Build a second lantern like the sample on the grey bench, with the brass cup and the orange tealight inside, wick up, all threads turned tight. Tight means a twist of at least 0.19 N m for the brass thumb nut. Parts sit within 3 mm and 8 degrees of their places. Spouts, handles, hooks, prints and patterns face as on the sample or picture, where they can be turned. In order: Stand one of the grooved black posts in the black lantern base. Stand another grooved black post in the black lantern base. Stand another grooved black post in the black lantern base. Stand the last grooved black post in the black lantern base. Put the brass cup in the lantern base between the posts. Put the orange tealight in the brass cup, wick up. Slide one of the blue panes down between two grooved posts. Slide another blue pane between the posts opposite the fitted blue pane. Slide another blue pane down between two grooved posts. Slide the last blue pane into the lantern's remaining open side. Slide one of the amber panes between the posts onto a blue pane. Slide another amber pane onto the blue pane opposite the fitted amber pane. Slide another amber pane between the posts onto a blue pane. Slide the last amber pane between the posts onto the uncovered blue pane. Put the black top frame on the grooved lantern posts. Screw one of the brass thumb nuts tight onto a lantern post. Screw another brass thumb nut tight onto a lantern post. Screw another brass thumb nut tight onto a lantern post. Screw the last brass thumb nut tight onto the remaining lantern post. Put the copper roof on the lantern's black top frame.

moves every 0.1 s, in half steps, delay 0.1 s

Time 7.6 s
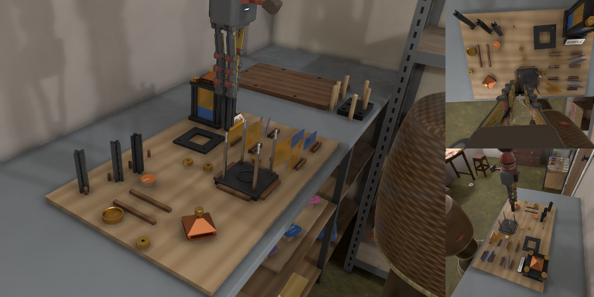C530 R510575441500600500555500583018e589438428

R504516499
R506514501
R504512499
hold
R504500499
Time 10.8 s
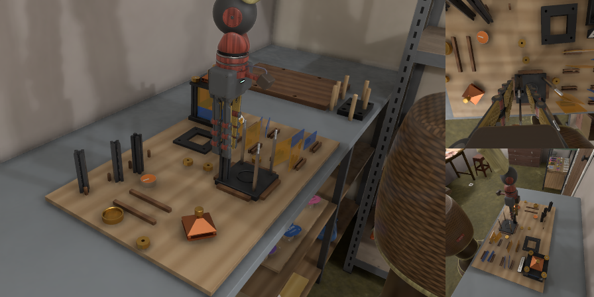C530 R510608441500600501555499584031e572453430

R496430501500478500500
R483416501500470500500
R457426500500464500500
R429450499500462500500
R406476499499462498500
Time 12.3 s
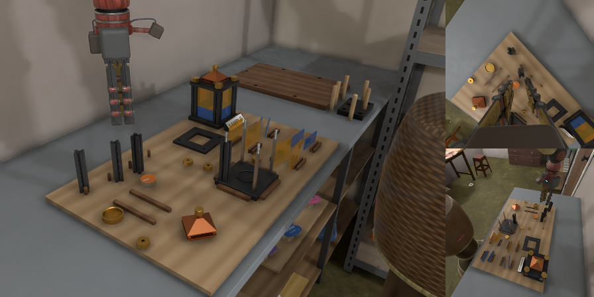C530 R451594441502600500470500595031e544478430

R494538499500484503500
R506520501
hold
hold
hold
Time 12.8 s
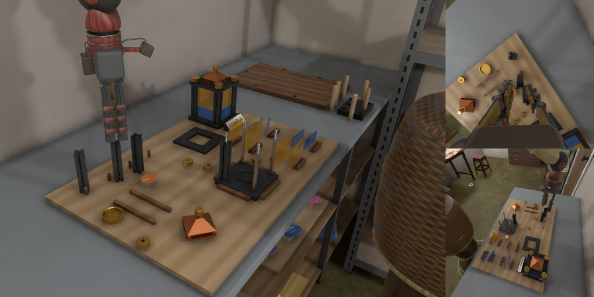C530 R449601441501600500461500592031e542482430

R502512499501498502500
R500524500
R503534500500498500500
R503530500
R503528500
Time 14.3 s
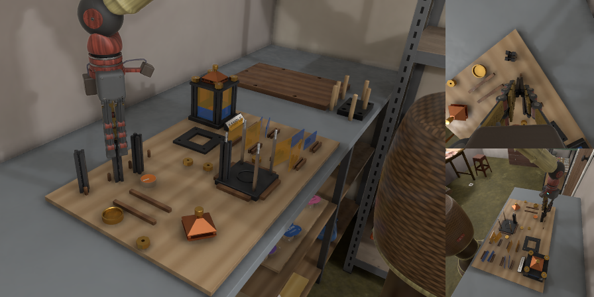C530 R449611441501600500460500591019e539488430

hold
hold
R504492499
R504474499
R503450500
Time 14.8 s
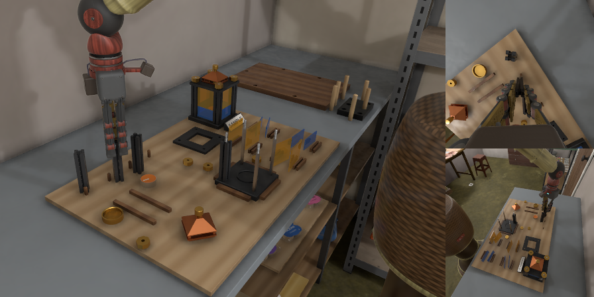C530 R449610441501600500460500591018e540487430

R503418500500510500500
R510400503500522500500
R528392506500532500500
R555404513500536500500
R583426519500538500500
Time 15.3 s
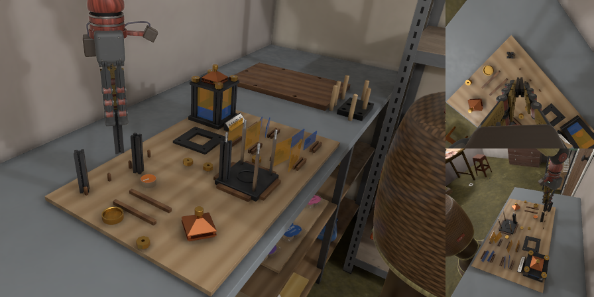C530 R454588442500600500478500598018e549471430

R603448522499536498500
R612462525500536497500
R614466526500534497500
R612466525500534497500
R612466525500534497500
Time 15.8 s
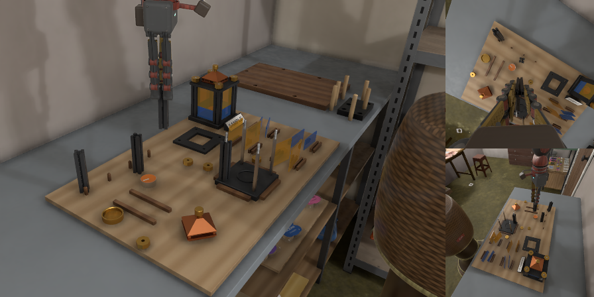C530 R481578448499600500510500600018e569451432

R613464526500534497500
R613466526500534497500
R613466526499534498500
R611468526499534498500
R602480525500534497500
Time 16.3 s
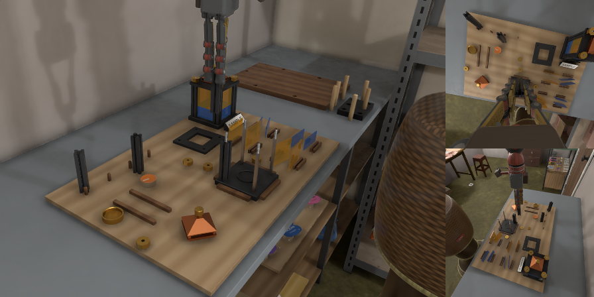C530 R509570455499600500539500592018e591437433

R589496520500532497500
R554518511502524499500
R522528506502514499500
R504522502500506497500
hold
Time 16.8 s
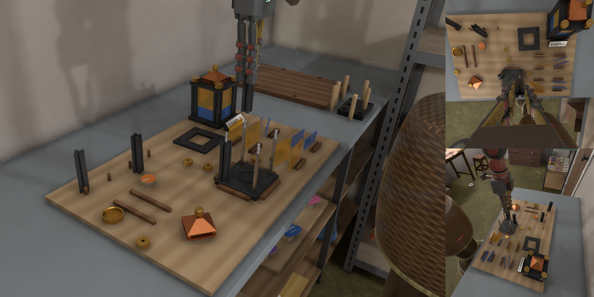C530 R521574457501600501555499584018e596436433

hold
R507494500
hold
hold
R503506500498500501500
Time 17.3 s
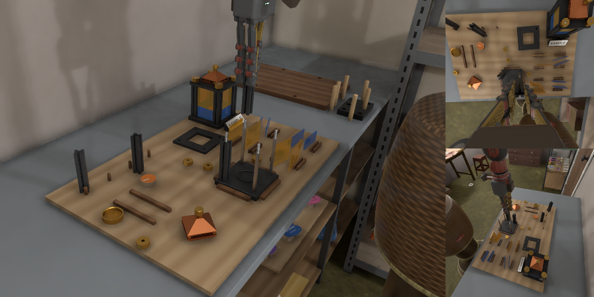C530 R521574457501600500555499584018e596436433

R503514500
R506518501
R506514501500500503500
R506518501
R504522499
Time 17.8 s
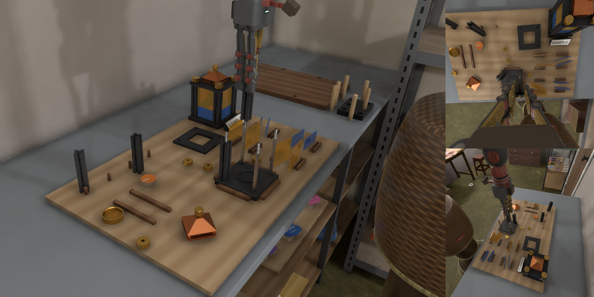C530 R521579457499600499555501584018e594437434

R503532500
R503542500
R503558500
R504570499
R504578499
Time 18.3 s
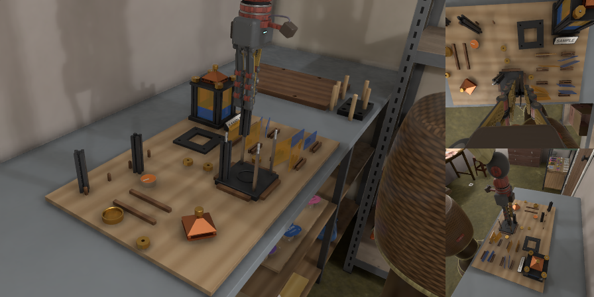C530 R521592457500600499555501584018e586443437

R504574499
R504562499
R507546500
R507530500
R507518500
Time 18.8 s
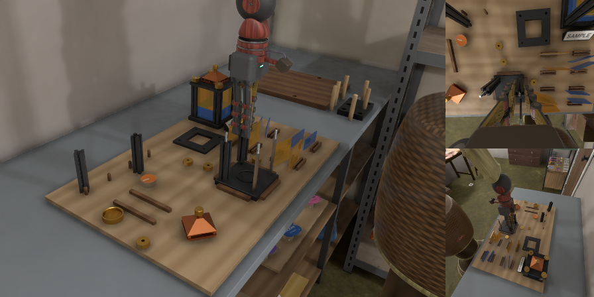C530 R521607458499600499555501584018e578451439

hold
R507500500
Re482504503
hold
hold
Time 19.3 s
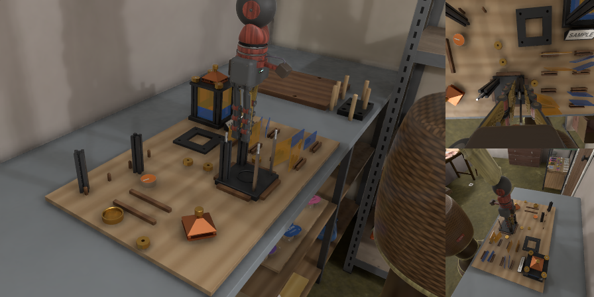C530 R521608458499600499555501584018e577451440

R507498500500500500513
hold
hold
hold
hold
hold
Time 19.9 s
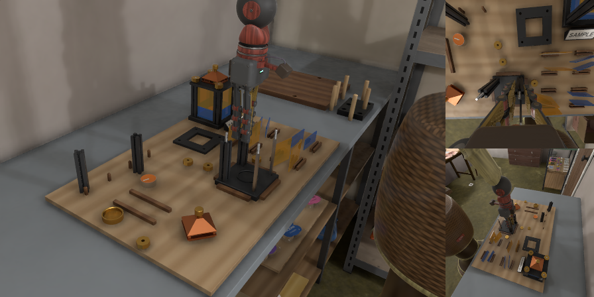C530 R522609457499600499555501584024e577451440

hold
hold
R502492499
R502474499
R497454500
R482430499
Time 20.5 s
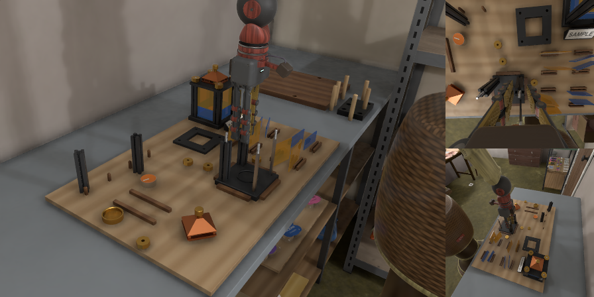C530 R521606457499600499555501584031e579449439

R459418496500498500500
R427432490499490498500
R402460487500484497500
R387488488500482497500
R385500488500484500500
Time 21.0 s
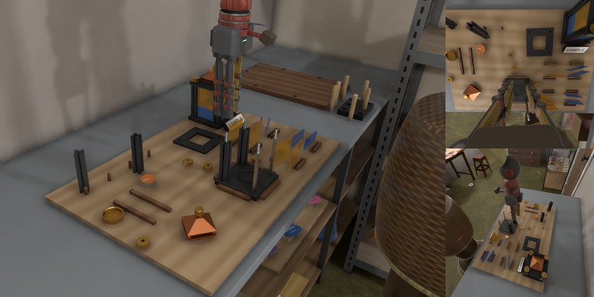C530 R505591455500600500548500587031e574449436

R389506487500484503500
R391504486500484503500
R391504486501484502500
R388506485501484502500
R396516486500486503500
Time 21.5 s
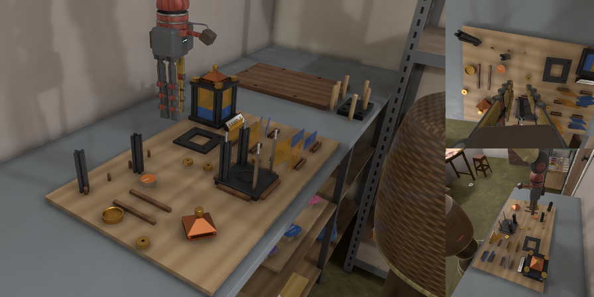C530 R475593452501600500535499594031e556464435

R411526490500488503500
R447532493500492503500
R479532499
R501520502
hold
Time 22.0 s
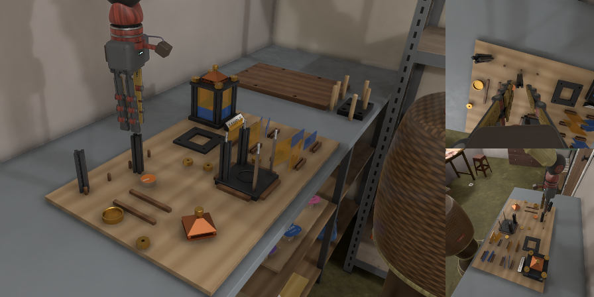C530 R459601450501600500528499596031e547476435

hold
hold
hold
hold
R504510499
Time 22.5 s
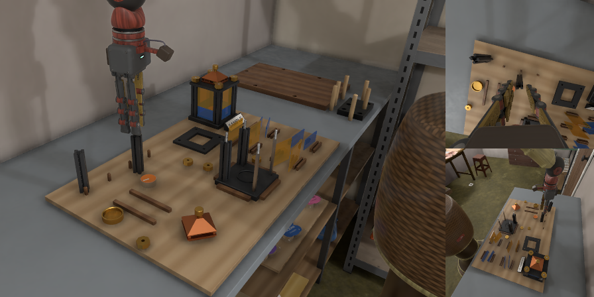C530 R459601450500600500529500596031e547476435

R504522499
R504534499
R502532499
R504530499
R504524499
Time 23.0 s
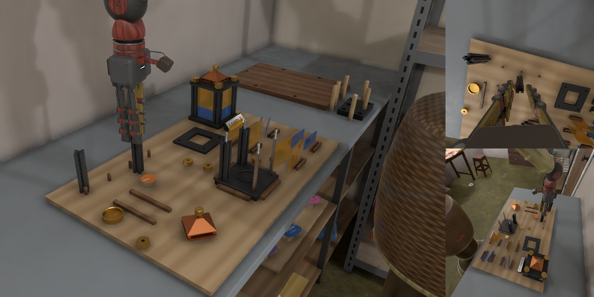C530 R459609450501600500529500596031e545480435

hold
R503500500
hold
R503496500500500500479
R503496500
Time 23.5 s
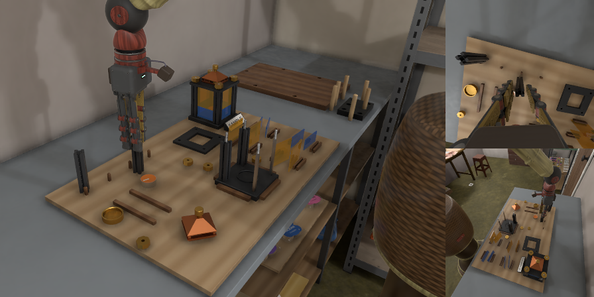C530 R459612450500600500529500596031e544481435

hold
hold
hold
hold
hold
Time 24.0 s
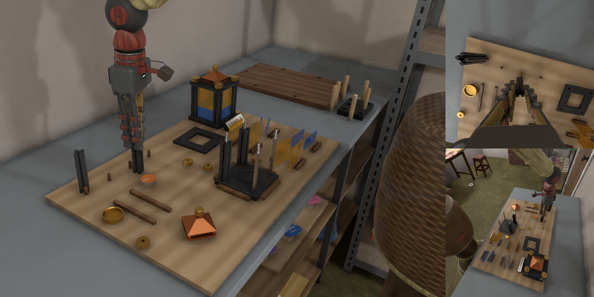C530 R459612450501600500529500596019e544482435

hold
hold
hold
R503492500
R503476500
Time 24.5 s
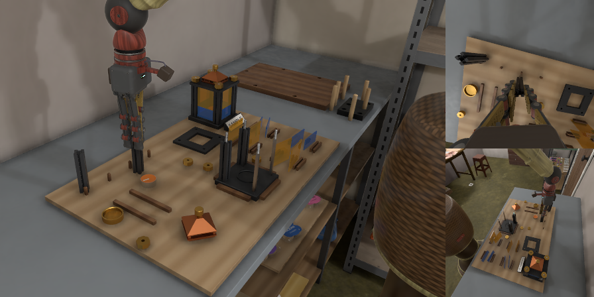C530 R459612450501600500529500596018e544481435

R503456500501498502500
R503426500501490502500
R506406498500480500500
R512392496499470498500
R525396493499464498500
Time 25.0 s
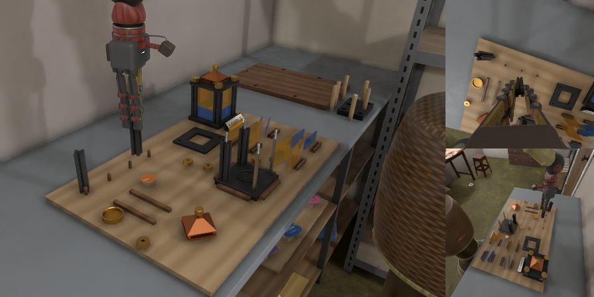C530 R460594450500600500516500599018e550471434

R541406488500462500500
R558414483500462500500
R577430479500462497500
R589440475500462497500
R596452471499464498500
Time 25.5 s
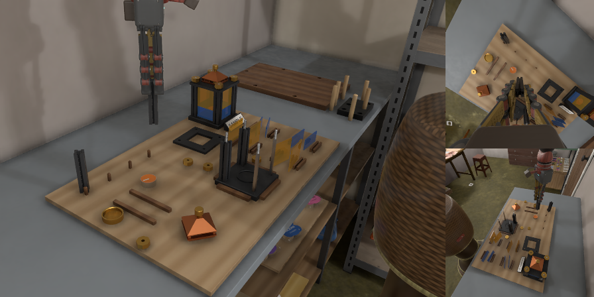C530 R475574445500600501483499599018e566452431

R601458470499466498500
R605462470500466497500
R604462468500466497500
R602462469499466498500
R602462469499464498500
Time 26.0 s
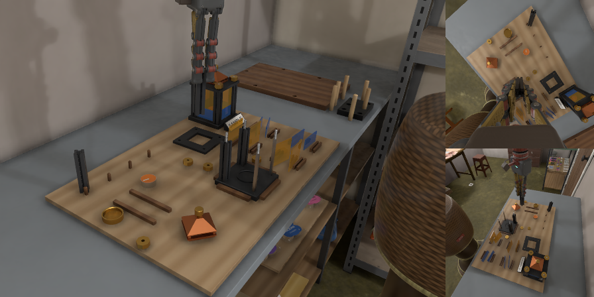C530 R500565438499600501454499589018e588437426

R602466472499464498500
R599474472500464497500
R586494474500464497500
R571516478500462497500
R552544485499464498500
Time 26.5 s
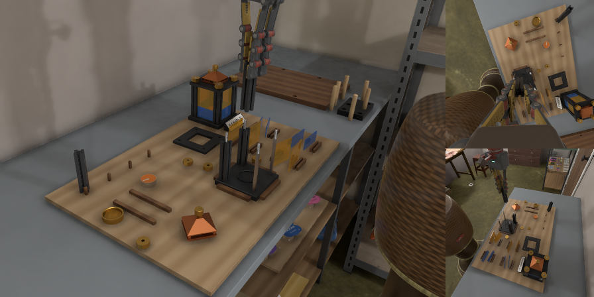C530 R523562431500600501428499570018e606430422

R531560491499468498500
R518556497499476498500
R509540498500486500500
R504518499
R506504498500498500500
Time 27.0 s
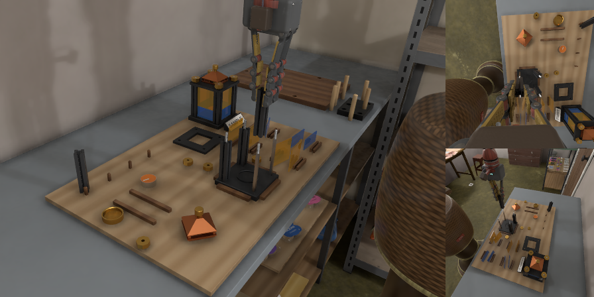C530 R526574430501600500417500556018e602433423

R504496499
hold
hold
hold
hold
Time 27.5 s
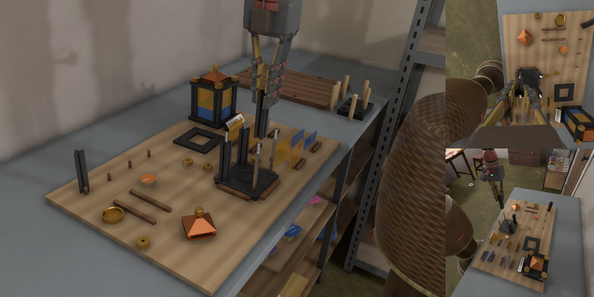C530 R526574430501600500417501555018e602433423

R503496500
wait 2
R504504502
R505512504
R505518504
R502516503
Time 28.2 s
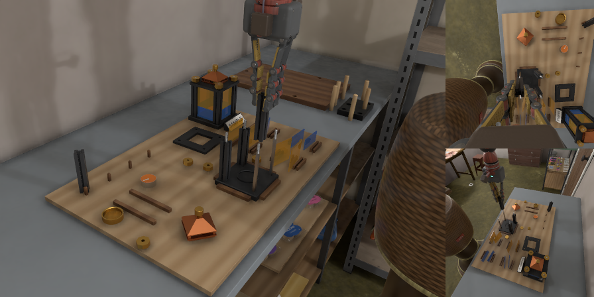C530 R527577430501600500417501555018e600434423

R503518500
R503522500
R504532499
R503542500
R503558500
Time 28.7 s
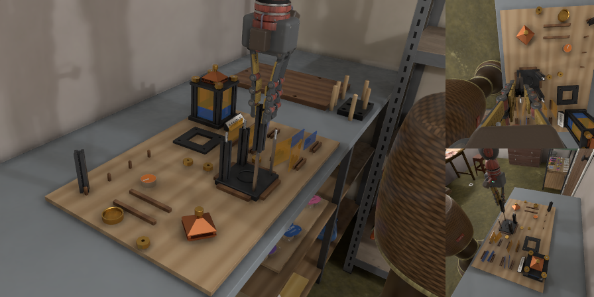C530 R526585430501600500417501555018e595437424

R503570500
R506576501
R504574502
R506562501e446536506
R504548502e454530503
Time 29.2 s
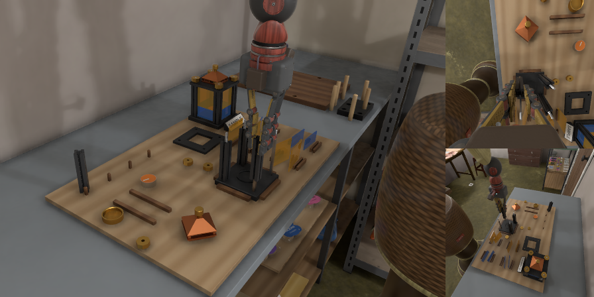C530 R526603430501600500416500555018e582446425

R504530502e468522502
R504518502e480518500
R504506502e489510499
Re492506499
hold
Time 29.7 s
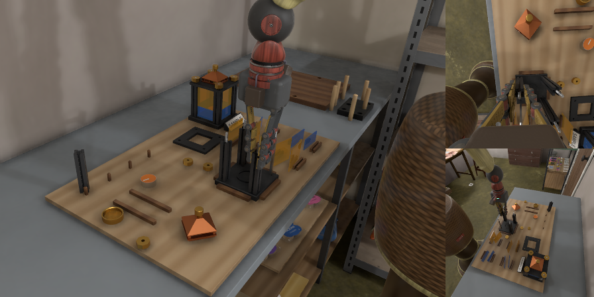C530 R526609430501600500417501555018e578449425

hold
R504496502500500500513
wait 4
R504496502
hold
hold
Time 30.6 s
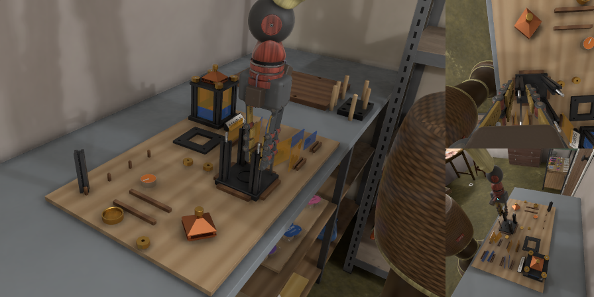C530 R527609430501600500417501555031e578449425

hold
hold
hold
R503476500
R500454500
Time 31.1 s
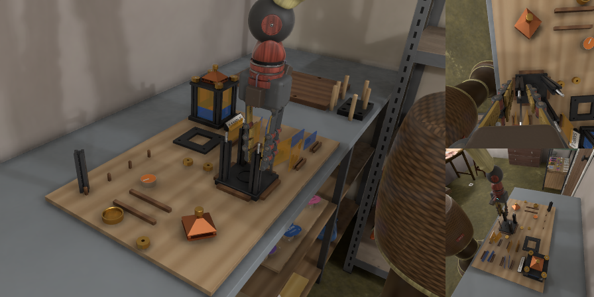C530 R527607430501600500417501555031e579448425

R490426500
R477414500500496500500
R443428498500486500500
R413458499500474500500
R390488498500470500500
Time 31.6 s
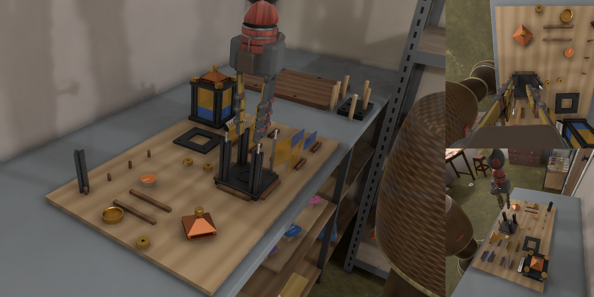C530 R516591430500600500412500547031e583443424

R384500500500470500500
R389504500500472500500
R390500498500472503500
R393498499500472503500
R390500498500470503500
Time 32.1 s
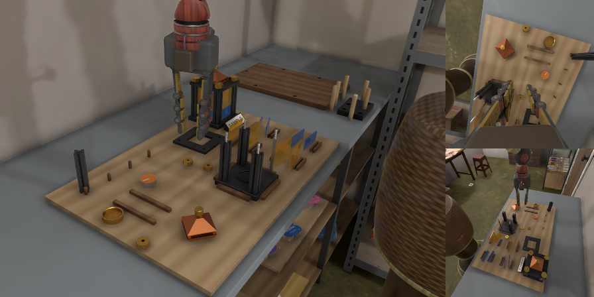C530 R486592430501600500403501523031e565454424

R389502500500470503500
R388504498500472503500
R389502500500472503500
R389500500500472503500
R389500500500472503500
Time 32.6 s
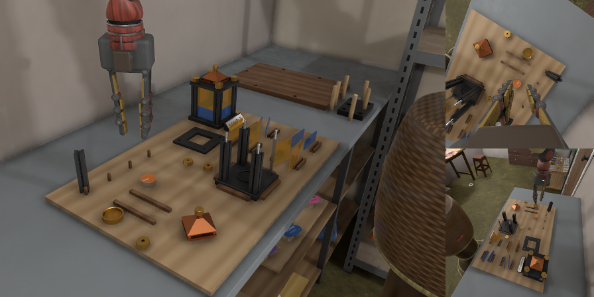C530 R457593430502600500400502498031e548472424

R390504498500472503500
R402514497500474503500
R416522499500478503500
R447530500501486504500
R480532500
